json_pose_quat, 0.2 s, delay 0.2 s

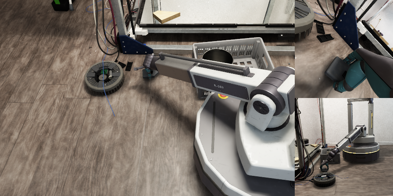R 616 -479 32, -1 -1 -100, 27 -96 1, 66, tips 16 5 123, 21 86 123, 4 87 123, -12 88 119, -28 84 106. Camera 302 600 1239, 19 -58 -79, -98 -18 -11
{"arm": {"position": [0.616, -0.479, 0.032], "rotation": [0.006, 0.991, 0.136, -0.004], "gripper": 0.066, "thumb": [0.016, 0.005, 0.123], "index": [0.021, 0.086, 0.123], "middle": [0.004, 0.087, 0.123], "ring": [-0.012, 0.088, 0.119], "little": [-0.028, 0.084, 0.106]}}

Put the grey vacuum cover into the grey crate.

{"arm": {"position": [0.587, -0.489, 0.103], "rotation": [0.004, 0.987, 0.162, -0.003], "gripper": 0.051, "thumb": [0.018, 0.052, 0.110], "index": [0.020, 0.061, 0.122], "middle": [0.005, 0.072, 0.121], "ring": [-0.012, 0.082, 0.119], "little": [-0.028, 0.083, 0.106]}}
